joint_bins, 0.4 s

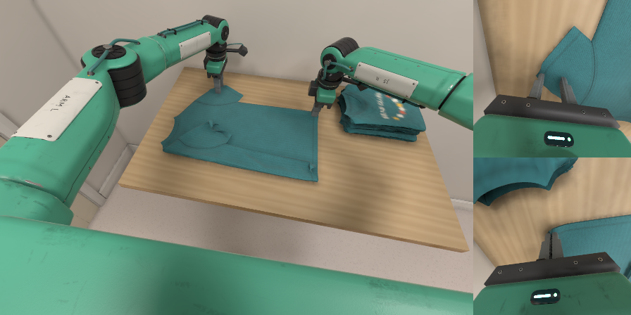R joints 84 28 -95 75 -96 79 -40, 711 -168 33, 5 0 -100, -100 4 -5, 3. L joints 83 11 -96 34 93 -80 -70, 811 186 17, -1 -1 -100, -100 4 1, 33. Torso joints 559. Base. Camera 128 11 559, 56 9 -83, 15 -99 0

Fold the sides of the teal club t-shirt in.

128 128 128 128 128 128 128 9 127 127 128 125 128 129 127 76 128 128 128 128
